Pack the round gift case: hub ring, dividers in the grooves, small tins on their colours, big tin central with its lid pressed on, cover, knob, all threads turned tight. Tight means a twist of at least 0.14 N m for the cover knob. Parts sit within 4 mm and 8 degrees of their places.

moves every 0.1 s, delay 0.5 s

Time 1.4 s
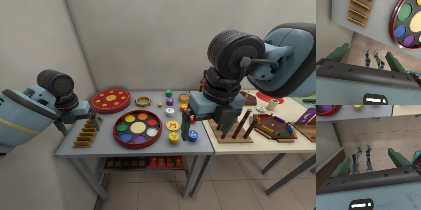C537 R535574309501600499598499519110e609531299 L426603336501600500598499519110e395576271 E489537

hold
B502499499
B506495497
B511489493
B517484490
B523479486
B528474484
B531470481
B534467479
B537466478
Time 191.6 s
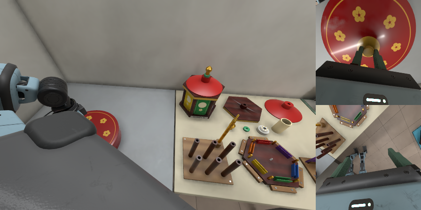C545 R602571249500600500583500444110e629534179 L423620323500600500430500572031e367528285 E534546

L500500500500474500500
L500500500500461500500e498503498
L500500499500453500500
L500500500500450500500
L500500500500448500500e499503499
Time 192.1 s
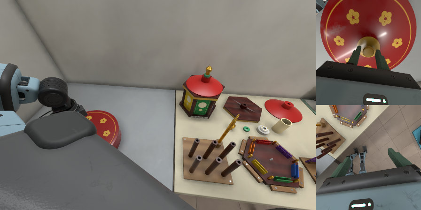C545 R602571249500600500583500444110e630534179 L423620323500600500429500571042e367528285 E534546

L500500500500447500500
L500500500500447500500
L500500500500448500500e499503499
L500499500500448500500
L500499500500448500500
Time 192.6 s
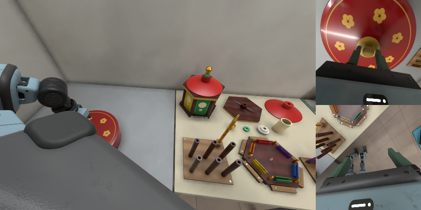C545 R602571249500600500583500444110e630534179 L423620323500600500400500494042e366529285 E534546

L500500500500448500500e500503500
L500500500500447500500
L500500500500448500500
L500500500500448500500e499503500
L500500500500448500500
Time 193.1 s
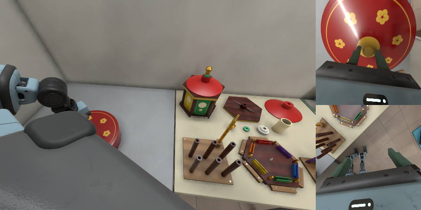C545 R602571249500600500583500444110e630534179 L423620323500600500449500414042e366530284 E534546

L500500500500447500500
L500501500500447500500e499503499
L500500500500448499500
L500499500500449499500
L500499500500448500500e499503499
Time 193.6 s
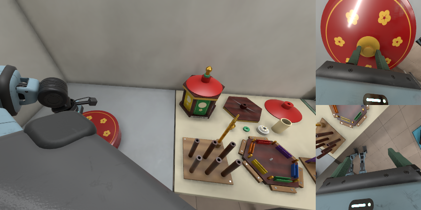C545 R602571249500600500583500444110e630534179 L423620323500600501542501409042e366532284 E534546

L500500500500448500500
L500500500500447500500
L500500500500447500500e499503500
L500500500500448500500
L500500500500449499500
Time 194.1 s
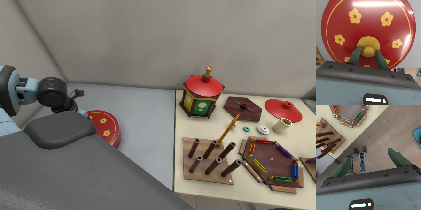C545 R602571249500600500583500444110e630534179 L423620323500600500599500484042e365533283 E534546

L500500500500456499500
L500500500500467500500e499503499
L500500500500481500500
hold
hold
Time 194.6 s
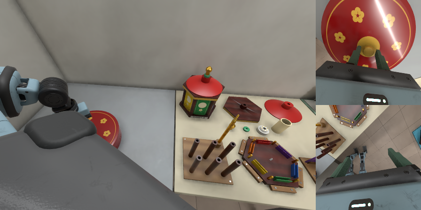C545 R602571249500600500583500444110e630534179 L423620323500600500569500572042e365534283 E534546

L500500500500500500460
L500500500500500500460
L500500500500500500463
hold
hold
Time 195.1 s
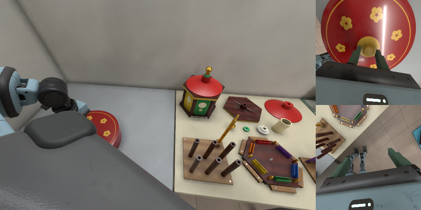C545 R602571249500600500583500444110e630534179 L423620323500600500543500590042e365535283 E534546

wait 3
L500501500500513500500
L500502500500528500500
L500503500500540500500
L500503500500548500500e501501501
L500504500500551500500
L500504500500553500500
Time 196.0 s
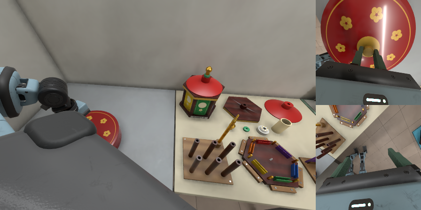C545 R602571249500600500583500444110e630534179 L423620323500600500545500589030e365534283 E534546

L500504500500553501500
L500504500500553501500e499500502
L500504500500553500500e500502501
L500504500500553500500e501500502
L500504500500553500500e502499503
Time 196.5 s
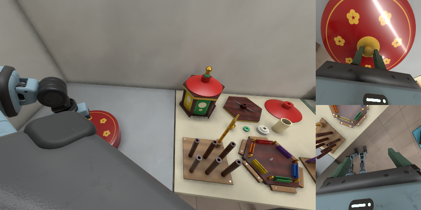C545 R602571249500600500583500444110e629534179 L423620323500600500596499529030e365533283 E534546

L500504500500552501500e501499503
L500504500500553501500e501499503
L500504500500553500500e501499502
L500504500500553500500e502498503
L500503500500553500500e502498503
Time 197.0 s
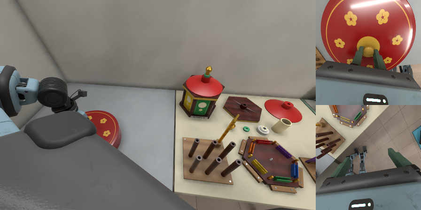C545 R602571249500600500583500444110e630534179 L423620323500600500578500437030e365532284 E534546

L500503500500553500500
L500503500500553500500
L500503500500553500500e501500502
L500503500500553500500
L500503500500552500500
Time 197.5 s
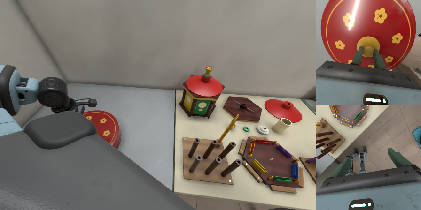C545 R602571249500600500583500444110e629534179 L423620323500600500492500400030e366531284 E534546

L500503500500553500500e501499502
L500503500500553500500
L500503500500553500500
L500503500500553500500e501500502
L500503500500551500500
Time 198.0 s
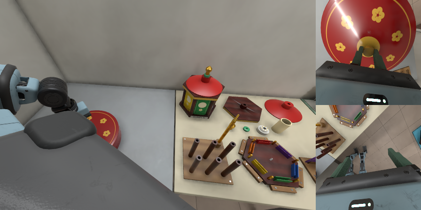C545 R602571249500600500583500444110e630534179 L423620323500600500413500450030e366529285 E534546

L500503500500544500500
L500502500500534500512
L500502500500519500500
hold
hold
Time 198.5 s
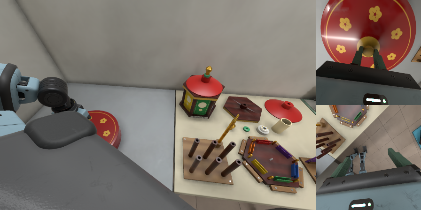C545 R602571249500600500583500444110e629534179 L423620323500600500410500544030e367528285 E534546

L500499500500498500500
L500500500500488500500
L500500500501474500500e498503498
L500500500500461500500
L500500500500452500500
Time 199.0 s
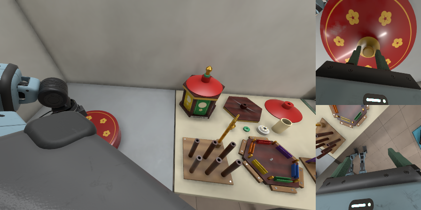C545 R602571249500600500583500444110e630534179 L423620323500600500435500576042e367528285 E534546

L500500500500448500500e499503499
L500500500500448500500
L500500500500448500500
L500500500500448500500e499503499
L500500500500448500500
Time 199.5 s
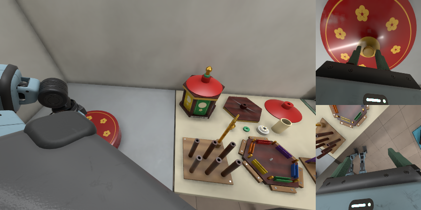C545 R602571249500600500583500444110e630534179 L423620323500600500409500541042e367529285 E534546

L500500500500448500500
L500500500500447500500e499503499
L500500500500448500500
L500500500500448500500
L500500500500448500500
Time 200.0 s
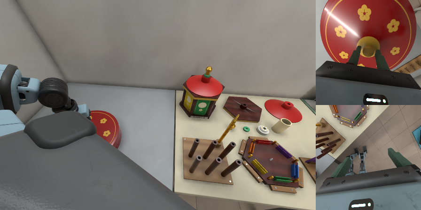C545 R602571249500600500583500444110e630534179 L423620323500600500415500448042e366530285 E534546

L500500500500447500500e498504498
L500500500500448500500
L500500500500448500500
L500500500500447500500
L500500500500447500500e498503498
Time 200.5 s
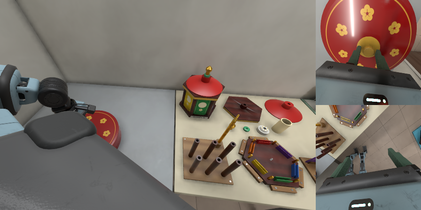C545 R602571249500600500583500444110e630534179 L423620323500600500485500401042e366530284 E534546

L500500500500448500500
L500500500500448500500
L500500500500448500500e499502499
L500500500500448500500
L500499500500448500500
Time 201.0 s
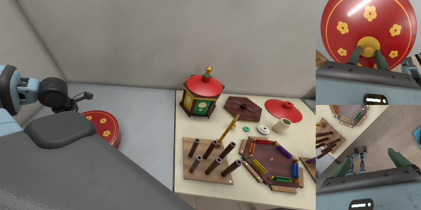C545 R602571249500600500583500444110e630534179 L423620323500600500574500433042e366531284 E534546

L500499500501447500500e499503498
L500500500501449500500
L500500500500456499500
L500500500500466499500
L500500500500481500500
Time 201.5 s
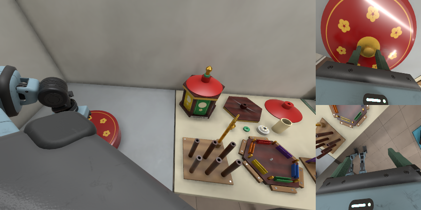C545 R602571249500600500583500444110e630534179 L423620323500600500595500532042e365533284 E534546

hold
hold
L500500500500500500460
L500500500500500500460
L500500500500500500460
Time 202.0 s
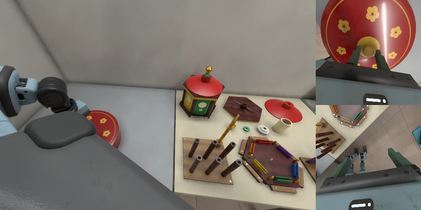C545 R602571249500600500583500444110e630534179 L423620323500600500545500589042e365533283 E534546

hold
hold
hold
L500501500500514500500e499503500
L500502500500529500500
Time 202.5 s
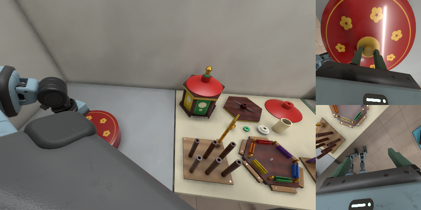C545 R602571249500600500583500444110e630534179 L423620323500600500543500590030e365533283 E534546

L500503500500542500500
L500503500500550500500
L500504500500554500500e501500501
L500504500500555500500e500501501
L500504500500555500500e501500502
L500504500500556500500e502498503
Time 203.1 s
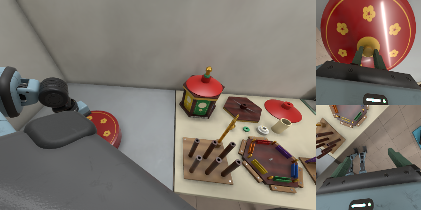C545 R602571249500600500583500444110e630534179 L423620324500600500573500568030e365534284 E534546

L500504500500556500500e501498502
L500504500500555500500e501498502
L500504500500555501500e501499503
L500504500500556501500e501499503
L500504500500555500500e501498502
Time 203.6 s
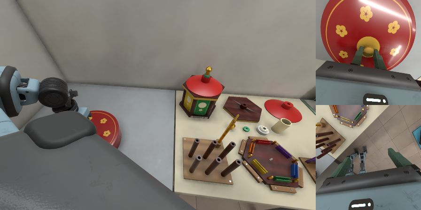C545 R602571249500600500583500444110e630534179 L423620323500600500597500475030e365533284 E534546

L500504500500555500500e501498502
L499503500500554500500e501499502
L499503500500555500500
L500503500500555501500
L500503500500555501500
